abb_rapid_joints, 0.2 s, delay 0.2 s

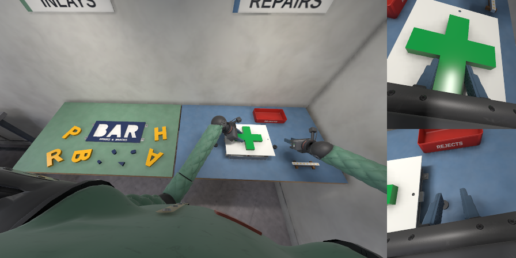R joints 31 72 -66 108 27 -25 -133, 694 -457 112, 67 23 -71, 31 -95 -1, 32. L joints 8 -7 -21 95 38 -77 122, 670 -175 87, 14 -75 -65, -98 -18 0, 48. Torso joints 930. Base. Camera 132 7 859, 56 13 -82, 22 -98 -1
T_ROB_R: MoveAbsJ [30.6,72.4,-66.1,108.3,27.1,-25.1,-132.7], vmax, fine, tool0;
T_ROB_R: g_MoveTo 32.3;
T_ROB_L: MoveAbsJ [7.8,-6.8,-21.3,95.2,38.2,-77.0,122.2], vmax, fine, tool0;
T_ROB_L: g_MoveTo 47.6;
Set_torso [930.2];
Set_base [0.0,0.0,0.0];

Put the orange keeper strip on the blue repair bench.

T_ROB_R: MoveAbsJ [30.6,72.5,-66.1,108.3,27.1,-25.2,-132.7], vmax, fine, tool0;
T_ROB_L: MoveAbsJ [8.9,-3.5,-23.3,99.1,40.8,-78.0,126.5], vmax, fine, tool0;
T_ROB_L: g_MoveTo 35.3;
Set_base [0.0,0.1,0.0];
